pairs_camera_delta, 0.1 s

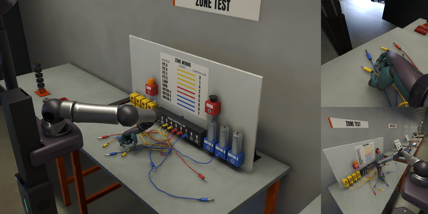R -186 231 1887, -17 99 2, -91 -16 37, 12, tips 17 28 106, 18 66 108, 6 44 74, -10 40 66, -22 39 60. Base. Camera 1077, -2 -89 -45

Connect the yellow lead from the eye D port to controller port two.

position x=-13 y=+25 z=-5 rotation rx=-0.2 ry=+5.2 rz=+3.1 thumb thumb_x=+0 thumb_y=+0 thumb_z=+0 index index_x=+0 index_y=+0 index_z=+0 middle middle_x=+0 middle_y=+0 middle_z=+0 ring ring_x=+0 ring_y=+0 ring_z=+0 little little_x=+0 little_y=+0 little_z=+0 | base forward=+0 left=+0 turn_left=+0.0
